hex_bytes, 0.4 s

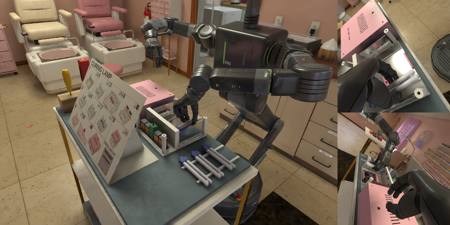R -45 373 1038, 8 91 -41, 18 -42 -89, 14, tips 15 32 125, 24 61 126, 6 61 125, -10 40 66, -21 40 59. L 93 495 734, 17 98 -13, 61 -21 -76, 21, tips 15 -28 124, 24 -64 125, 6 -64 125, -11 -42 56, -22 -42 51. Base. Camera 577, 1 53 85, 100 -2 0

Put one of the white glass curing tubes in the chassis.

800800800800800800D9680080080080080080080080080080080080080080080079C8017FC800800800EEE800800800800800800800800800800800800800800800800800800
